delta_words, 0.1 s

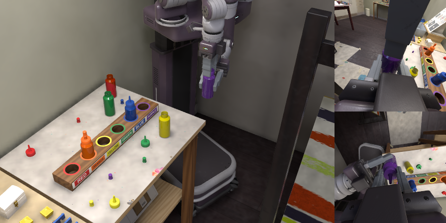R 146 720 1153, 0 100 0, -50 0 -87, 33. L 146 782 1150, -34 26 -90, -94 -1 35, 41. Base. Camera 997, 0 62 79, 100 0 0

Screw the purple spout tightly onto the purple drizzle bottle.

R right 0 cw 9 close 33 L right 0 tipaway 0 close 8 B500500500
